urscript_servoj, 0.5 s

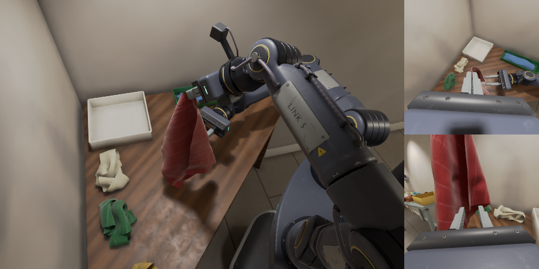R joints 46 83 67 103 7 23 -108, 496 43 169, 17 99 0, 99 -17 0, 32. L joints 91 1 130 97 -44 60 25, 460 115 443, 70 -6 -71, -26 -95 -18, 2. Torso joints 460. Base. Camera 223 521 889, 28 -55 -78, -86 -50 4
servoj([0.7971, 1.4515, 1.1738, 1.7949, 0.1256, 0.3977, -1.8825]) # right
rq_move(182) # right
servoj([1.5938, 0.0192, 2.2750, 1.6930, -0.7665, 1.0468, 0.4434]) # left
rq_move(251) # left
set_torso([0.460])
set_base([0.000, 0.000, 0.0000])

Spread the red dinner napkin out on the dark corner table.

servoj([0.7374, 1.4738, 1.1753, 1.7733, 0.1245, 0.3542, -1.8769]) # right
servoj([1.5936, 0.0196, 2.2753, 1.6931, -0.7673, 1.0470, 0.4444]) # left
rq_move(247) # left
set_base([0.000, 0.000, 0.0005])
